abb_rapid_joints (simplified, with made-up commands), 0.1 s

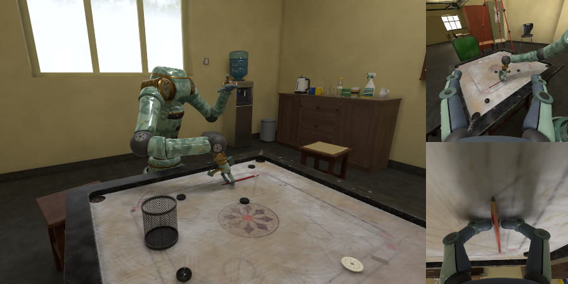R joints 19 53 -16 102 61 -76 -116, 402 -276 657, 24 23 -94, -70 71 0, 9, tips 0 -10 83, 0 9 84. L joints 32 41 1 138 -73 60 -122, 328 70 983, 20 -98 -7, -96 -19 -19, 83, tips 0 50 96, 0 -49 97. Torso joints 223. Camera 547 -1067 1043, -25 93 -27, 97 25 -1
T_ROB_R: MoveAbsJ [19.0,52.6,-16.3,101.9,61.5,-75.6,-116.3], v10, fine, tool0;
T_ROB_R: g_MoveTo 8.8;
T_ROB_R: Set_thumb [0.0,-10.5,83.5];
T_ROB_R: Set_index [0.0,9.2,83.8];
T_ROB_L: MoveAbsJ [31.6,41.3,0.8,138.0,-73.4,59.9,-121.8], v10, fine, tool0;
T_ROB_L: g_MoveTo 83.2;
T_ROB_L: Set_thumb [0.0,49.7,96.4];
T_ROB_L: Set_index [0.0,-49.4,96.7];
Set_torso [223.5];

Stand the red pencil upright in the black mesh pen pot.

T_ROB_R: MoveAbsJ [18.9,52.5,-16.4,101.8,61.4,-75.5,-116.4], v10, fine, tool0;
T_ROB_R: g_MoveTo 3.7;
T_ROB_R: Set_thumb [0.0,-8.6,84.5];
T_ROB_R: Set_index [0.0,5.2,84.8];
T_ROB_L: MoveAbsJ [31.6,41.3,0.8,138.1,-73.4,59.9,-121.7], v10, fine, tool0;
